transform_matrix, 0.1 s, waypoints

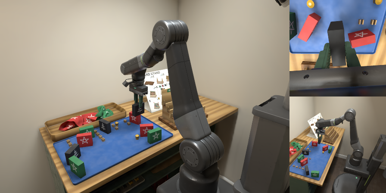R 565 -78 175, 4 1 -100, 99 12 4, 26. Base. Camera -268 495 618, 75 -56 -36, -60 -80 -2
matrix: -0.123 0.992 0.039 0.565 0.992 0.123 0.012 -0.078 0.007 0.040 -0.999 0.175; gripper: 0.026
base: 0.000 0.000 0.000

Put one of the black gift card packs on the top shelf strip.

matrix: -0.109 0.993 0.047 0.534 0.994 0.109 0.007 -0.161 0.002 0.048 -0.999 0.217; gripper: 0.000
